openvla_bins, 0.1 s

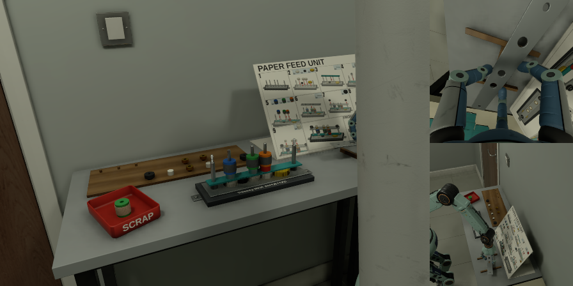R 449 -12 852, 7 94 34, -13 -33 94, 54, tips 0 -26 147, 33 21 146, -33 22 147. Base. Camera 357, -7 -94 -34

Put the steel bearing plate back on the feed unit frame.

127 121 125 128 126 127 71 128 128 128 128 128 128 128 128 128 128 128 128
